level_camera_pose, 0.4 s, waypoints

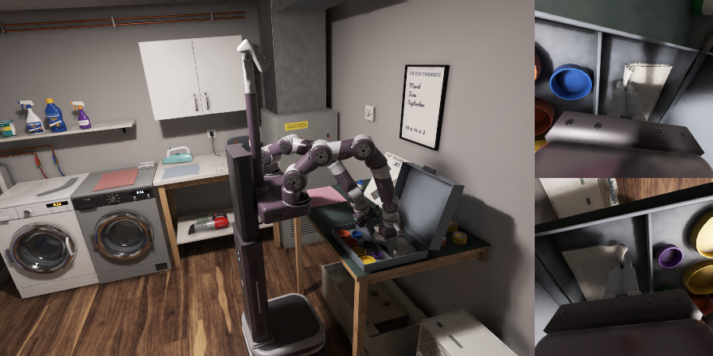R 489 832 1161, 10 100 3, -97 10 -24, 4. L 448 832 1318, 40 91 9, 88 -41 22, 4. Base. Camera 1724, -3 37 93, 100 8 0
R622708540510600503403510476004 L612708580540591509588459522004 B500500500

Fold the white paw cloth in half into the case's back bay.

R622708540510600503403510476022 L612708580540591509588459522022
